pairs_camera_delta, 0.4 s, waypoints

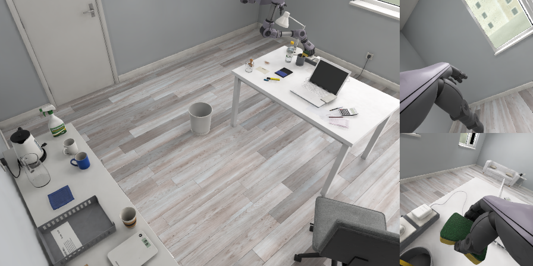R 1023 -749 2834, 17 53 83, 78 45 -44, 44, tips 15 11 125, 22 70 126, 5 69 126, -12 65 122, -32 64 110. L 906 -1345 3306, 37 31 88, -47 87 -11, 96, tips 15 12 123, 26 -105 124, 5 -106 125, -16 -106 122, -40 -102 103. Base. Camera 2336, 0 -72 -69

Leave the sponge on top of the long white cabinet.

R: position x=-31 y=-21 z=-64 rotation rx=-0.7 ry=+12.2 rz=+10.3 grip=-15 thumb thumb_x=-1 thumb_y=+9 thumb_z=-1 index index_x=+0 index_y=-4 index_z=+0 middle middle_x=+0 middle_y=-2 middle_z=-1 ring ring_x=+0 ring_y=-3 ring_z=-1 little little_x=+0 little_y=+0 little_z=+0 | L: position x=+0 y=+0 z=+0 thumb thumb_x=+0 thumb_y=+0 thumb_z=+0 middle middle_x=+0 middle_y=+0 middle_z=+0 | base forward=+0 left=+0 turn_left=+0.0
